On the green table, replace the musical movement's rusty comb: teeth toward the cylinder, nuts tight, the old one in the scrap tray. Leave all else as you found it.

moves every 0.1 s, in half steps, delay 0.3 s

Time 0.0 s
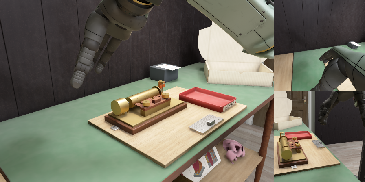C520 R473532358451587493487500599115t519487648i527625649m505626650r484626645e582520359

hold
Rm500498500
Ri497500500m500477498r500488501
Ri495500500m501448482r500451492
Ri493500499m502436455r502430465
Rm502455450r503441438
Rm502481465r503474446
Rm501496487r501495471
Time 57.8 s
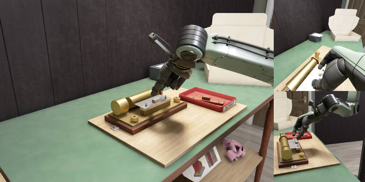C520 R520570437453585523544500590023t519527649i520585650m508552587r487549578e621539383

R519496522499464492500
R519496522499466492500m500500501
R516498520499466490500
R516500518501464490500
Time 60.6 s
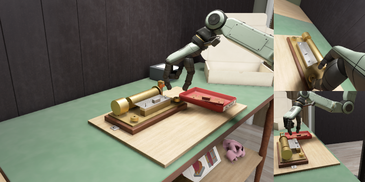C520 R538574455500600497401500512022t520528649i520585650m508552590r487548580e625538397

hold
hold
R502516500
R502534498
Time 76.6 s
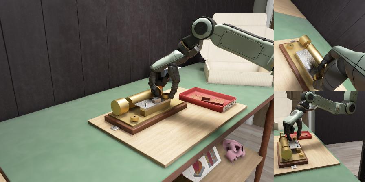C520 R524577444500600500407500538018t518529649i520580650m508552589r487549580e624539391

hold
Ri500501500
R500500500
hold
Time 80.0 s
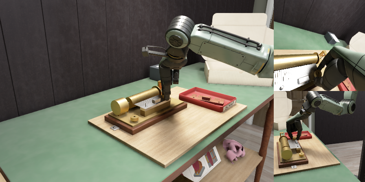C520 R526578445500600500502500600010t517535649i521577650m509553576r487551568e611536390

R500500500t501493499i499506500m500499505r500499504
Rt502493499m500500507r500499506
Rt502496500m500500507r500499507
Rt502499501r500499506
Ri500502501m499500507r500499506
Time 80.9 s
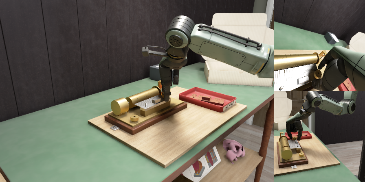C520 R526577445500600500502500600020t520529649i520584650m508552588r487548579e611536390

R504500500500430500500t501517496i502484496m500500496r500500496
R502498500500430500500t500496501i499504501m500500499r500500499
R500500500500434502500t499492502i499506502m500500503r500500502
R500500500500438502500t498491502i499506502m500500503r500500503
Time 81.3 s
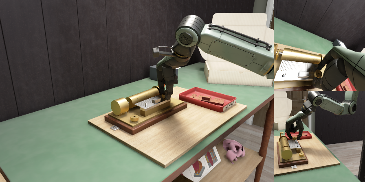C520 R526577445501600500463500593009t520537647i521578648m508552587r487548577e619538388

R502500502500458502500t499496501i500502501
Rt500499500i500499500
R500500500t500501499
hold
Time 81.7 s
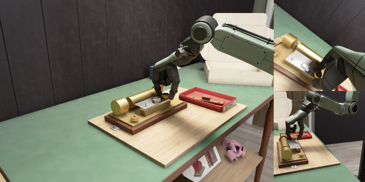C520 R526577445500600501428500569021t519528649i520584651m508552589r487548580e625539388

Rt500501500
hold
Rt500501500i501495499
R502500500t500504500i501493500
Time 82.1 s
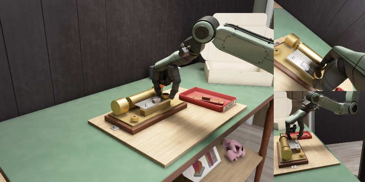C520 R526577445500600500427500569019t520529648i520583650m508552589r487548580e625539388

Rt500504500
Rt500504500i500495500
R500500502t500504500i500499499
Rt500504500
Rt500504500
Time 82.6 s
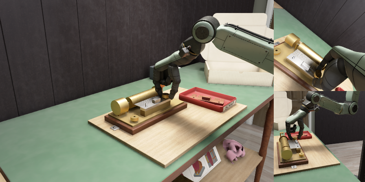C520 R526577445500600500427500569013t520533649i521577651m508552589r487548580e625539388

Rt500506498i501492498r500500499
Rt501515495i503482495m500500497r500500497
R500500500t502523492i504474491m500500496r500500496
R500500500500510500500m500500496
R502500500500534500500i504477492m500500496r500500497
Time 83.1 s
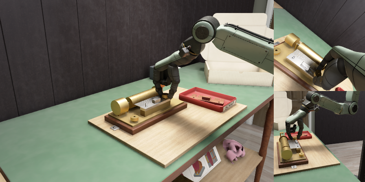C520 R526577445500600500427500569009t520536648i521576650m508552589r487549579e625539388

R502500500500554500500m500500496r500500497
R502500500500562498500m500500496r500500497
R502500500500566498500t506523492m500500496r500501497
R502500500500570498500m500500496r500501497
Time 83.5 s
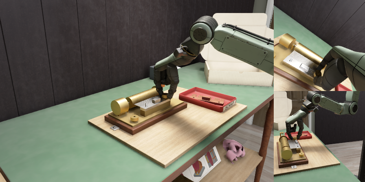C520 R526577445499600500445499583007t517537648i523574650m508552583r487549574e623539388

R502498500500568500500
R502498500500542500500t510523493m500501497r500501497
hold
Rt513523493m500501498r500501498
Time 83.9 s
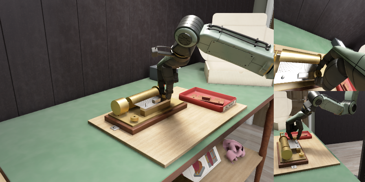C520 R526577445499600500492500600007t514537648i524574650m508553578r487550570e613537389

hold
R502498500500500500500
Rt513524492i501478492r500501499
hold
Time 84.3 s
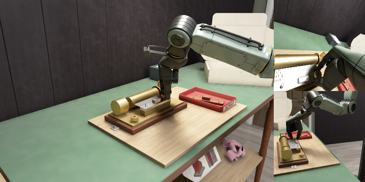C520 R526577445499600501498499600008t515537648i524574650m508554576r487551568e612536389

hold
R502500500t512521494i502481494
R504500500498502498500t505509498i500492498
Rt499500500i501500500
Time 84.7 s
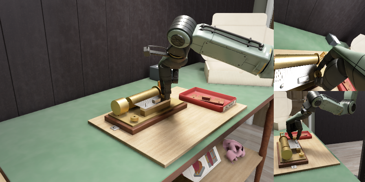C520 R526577445499600501498499600008t515537648i522574650m508554575r487552567e612536389

Rt500499500i500500499
Ri500501500
Rt501499500i499501500
Rt501498500i499502500
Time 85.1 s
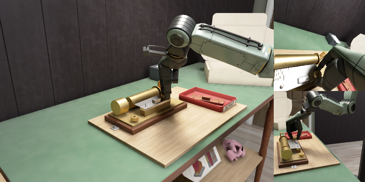C520 R526577445500600500499500600010t514535648i523575650m508554575r487552567e611536389

R500500498500500500500t501494500i498506500m500499503r500499503
Rt503494500i498508499m500499507r500497507
Ri497506500m500500507r500497508
R500496500t503498500i499502500m500500507r500498508
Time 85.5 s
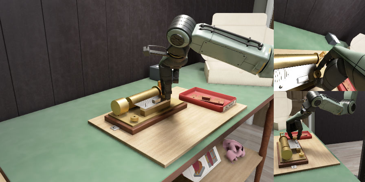C520 R526577445500600500499500600015t515533648i522579650m508553576r487551568e611536389

R500480500500496500500m500500507
R498464500500490500500i500499500m500498505r500500504
R493462495500478500500m500500503
R488468487500468500500m499500502
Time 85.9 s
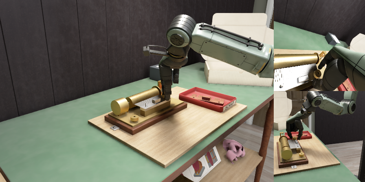C520 R526575445500600500498500600021t519528648i520585650m508553586r487548578e611536389

R479478476498464500500
R472486469498464500500
R468494465500464500500
R466498466500464502500
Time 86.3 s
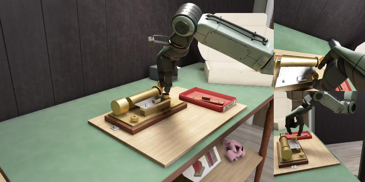C520 R523568442500600500477500597021t519528648i520584650m508552589r487548580e613537389

R466498464500464502500
R466498464500464500500
R466500464498464500500
R466500466498464502500
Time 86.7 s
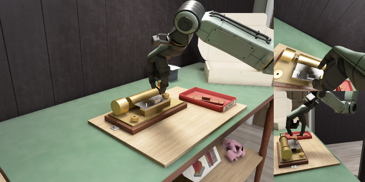C520 R516568434500600500451500587021t519528648i520584650m508552589r487548580e613537388

R468500465500464502500
R468500463500464502500
R468500465498466500500
R470502467498466500500
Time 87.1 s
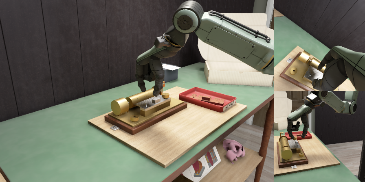C520 R509568426500600500429500570021t519528648i520584650m508552589r487548580e612537388

R473504471498464500500
R475508475500464502500
R482512480500464502500
R486516483498464500500
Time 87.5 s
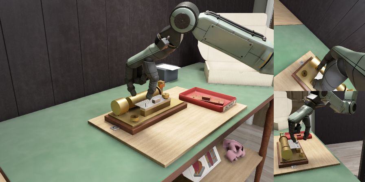C520 R502568419501600500413501549021t519528648i520584650m508552589r487548580e610536388

R491518489498464500500
R493520493498464502500
R496520498498464502500
R500516500500468500500
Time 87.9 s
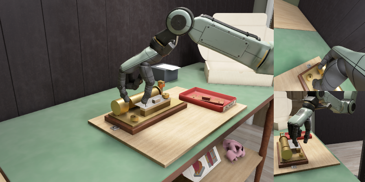C520 R498571415500600500403500523021t519528648i520584650m508552589r487548580e608535390

R500508500500480500500
R500502500
hold
hold
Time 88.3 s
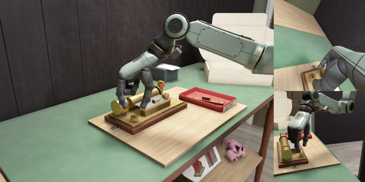C520 R498575415500600500400500500021t519528648i520584650m508552589r487548580e607535392

R502518500
R502534500
R500538500
R500532500
R500526500
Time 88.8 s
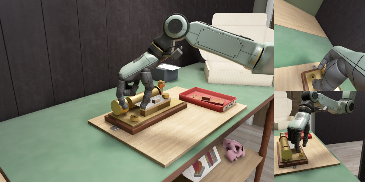C520 R498578415500600500400500500021t519528648i520584650m508552589r487548580e608535392

R500518500
R500510500
hold
hold
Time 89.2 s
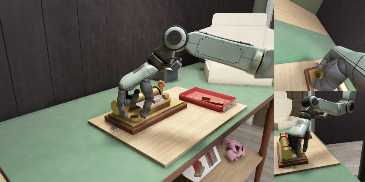C520 R498584415500600500400500500021t519528648i520584650m508552589r487548580e609535391

hold
Rt500502500i500497500
Rt500504500i500495500
hold
Rt500503501i500495500
Rt500503501i500495500
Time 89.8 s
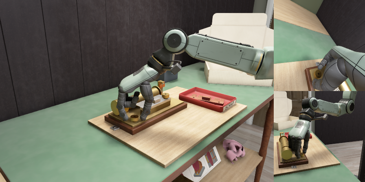C520 R498585415500600500400500500019t519529648i520583650m508552589r487548580e609535391

Rt500503500i500495500
Rt500505500i500495500
Rt500505500i501494500
Rt500502499i500497499
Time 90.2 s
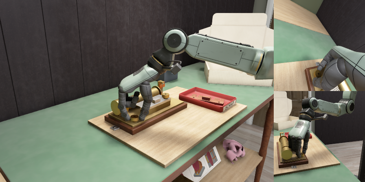C520 R498585415500600500400500500011t519534649i521577650m508552589r487548580e609535391

Rt501506498i501493498m500500498r500500498
Rt501510497i501490497m501500496r500500496
Rt501511497
R500486500t501512497i502490497m500500496r500500496
R500462500m500500496r500500497
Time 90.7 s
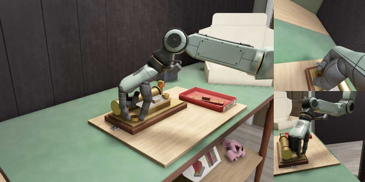C520 R498585415500600500400500500009t519535649i521574650m508552588r487548578e609535391

R507442507t501511498m500500496r500500497
R516430518m500500496r500501497
R526442533
R535468546m500500496r500501497
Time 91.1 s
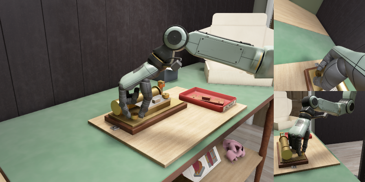C520 R498579415500600500400500500009t519536648i521574650m508552583r487548574e609535392

R535494546
R528510535m500501497r500501497
R519514522
R509516511
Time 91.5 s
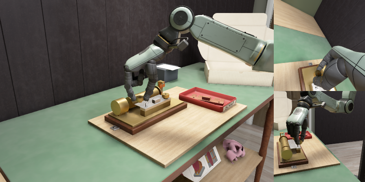C520 R504570423499600500400499500009t519536649i521574650m508552579r487550570e611535394

R502512504m500501499r500502499
hold
hold
hold
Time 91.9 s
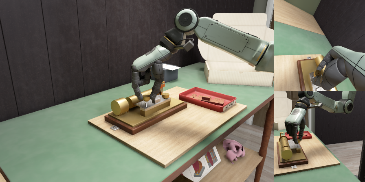C520 R508573427500600500400500500009t519536649i521574650m508553576r487550568e613536394

R500502500
R498504502
R498506502
R500506500
R502508500
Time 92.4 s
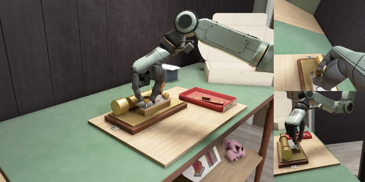C520 R508574427500600500400500500009t519536649i521574650m508554576r487552567e612536394

R500508500
hold
hold
Rt502511497
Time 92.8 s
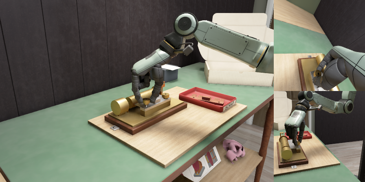C520 R508575427500600500400500500009t519536649i521574650m508554576r487552567e613536394

hold
hold
R500504500
R500506500500504500500
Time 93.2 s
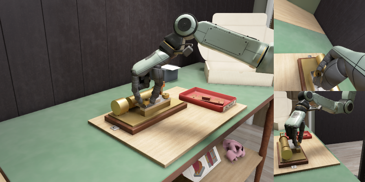C520 R507575427500600500400500500009t520536649i521575650m508554576r487552567e613536394

R500504500500526500500
R500502500500548500500
R500502498500558500500
R500502500500544500500
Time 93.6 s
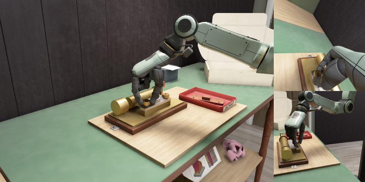C520 R508576427500600500400500509010t520535649i522574650m508554576r487552567e614536393

hold
hold
Rt503510498i501491498
Rt501504499i500496499
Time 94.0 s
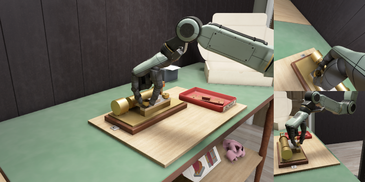C520 R508576427500600499407500537010t519536649i522574650m508554576r487552567e616537390

Rt499500500i500500499
R504502502t499499500i500501500
R527502509
R550504516t500499500i500501500
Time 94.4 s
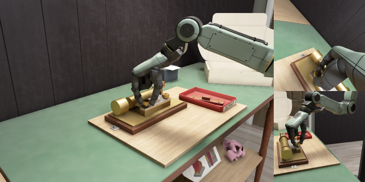C520 R508576427500600500407500537011t519535649i521575650m508554576r487552567e616537390

R560504499t500498500i500498499
R555504472500500498500t500496500i500496498
R524502449t500497500i502493498
R490500443i502494499
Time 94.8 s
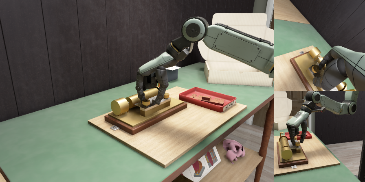C520 R515577429499600500407499538017t519534649i520585651m508554576r487552567e622539388

R458502463
R443502496i500502500m500499504r500498503
R455500529i499503500m500498508r500497507
R479498549t501500500m500498509r500497508
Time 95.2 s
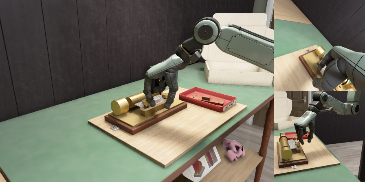C520 R515577420500600500407500538016t519531649i522577650m508554576r487552567e624539386

R515498547i499503501m500500507r500499507
R544500535i498501501m500500503
R555500504i499497500m500500502r500500502
R551502474i500494499
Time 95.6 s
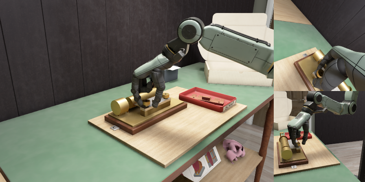C520 R509577426500600500407501537017t519531649i521582650m508552584r487549575e617538389

R525502451i501491499
R493502438i502488498
R459502454i501494499
R443504490
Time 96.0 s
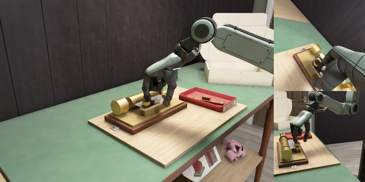C520 R519577426500600500408500539017t520531649i520582650m508552587r487549577e626539386

R455502529i500502500m500500501r500500501
R482500552i499504501m500500502r500500502
R516498549
R546498535i499502500
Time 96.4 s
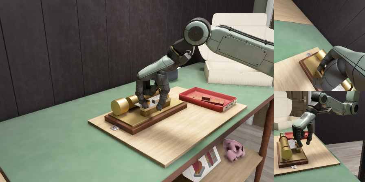C520 R509578422501600500407501537014t520531649i521576649m508552587r487549578e619538388

R557500504
R551502472i500495499
R525502451i501492499
R493502440i501489499
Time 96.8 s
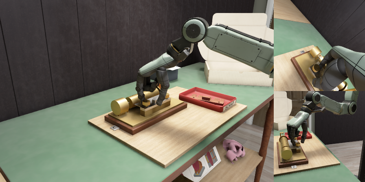C520 R515577429500600500407500537019t520531649i519587651m508552589r487549579e622539388

R458502452i501494499
R440504487
R451500528t500501500i500502500
R472496553
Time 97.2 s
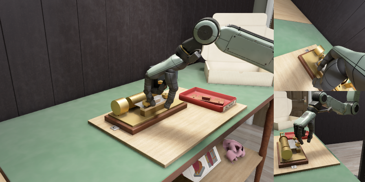C520 R515577420500600500407500538015t520531649i521578650m508552589r487549579e624539386

R490494539i499503501
R500496514i499502501
hold
hold
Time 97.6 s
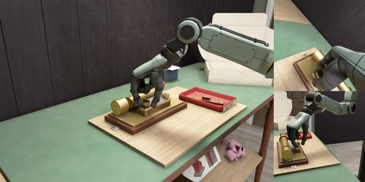C520 R508577427500600500407501537015t520531649i521579650m508552589r487549579e616537389

R527502511
R552504518
R558502499i500499499
R551502470
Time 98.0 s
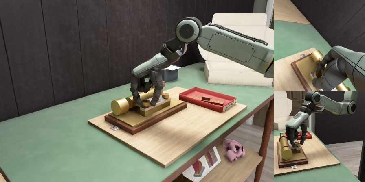C520 R510577428500600500407500537016t520532649i520582651m508552589r487549579e617538390

R522502449i501493499
R490502443i501493499
R458502465
R443502496i500501500
